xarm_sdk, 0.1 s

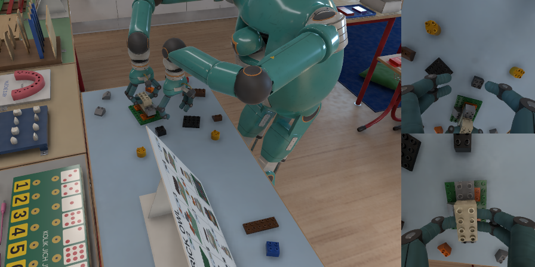R 491 -143 60, -1 0 -100, 100 2 -1, 26, tips 0 -24 129, 12 19 130, -12 19 130. L 441 29 102, 0 0 -100, 96 27 0, 56, tips 0 37 135, 12 -36 136, -12 -36 136. Base. Camera 824 867 804, -38 -66 -65, -88 48 3
right.set_servo_cartesian([491.1, -143.5, 59.9, -179.6, -0.1, 91.0])
right.set_gripper_position(173)
right.move_thumb(0.0, -23.9, 128.8)
right.move_index(11.5, 18.7, 130.2)
right.move_middle(-11.5, 18.9, 130.0)
left.set_servo_cartesian([440.7, 28.7, 102.4, 180.0, 0.3, 105.9])
left.set_gripper_position(376)
left.move_thumb(0.0, 37.0, 134.8)
left.move_index(11.5, -35.6, 135.7)
left.move_middle(-11.5, -36.1, 136.0)
base.move(0.0, 0.0, 0.0)

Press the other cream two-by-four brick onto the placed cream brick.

right.set_servo_cartesian([490.6, -144.8, 57.3, -179.6, -0.1, 91.0])
right.set_gripper_position(73)
right.move_thumb(0.0, -7.2, 120.4)
right.move_index(11.5, 4.3, 123.3)
right.move_middle(-11.5, 4.6, 123.0)
left.set_servo_cartesian([440.5, 28.8, 102.6, 180.0, 0.3, 105.9])
left.set_gripper_position(377)
left.move_thumb(0.0, 37.1, 134.7)
left.move_index(11.5, -36.2, 135.7)
left.move_middle(-11.5, -36.2, 135.5)
base.move(0.0, 0.1, 0.0)
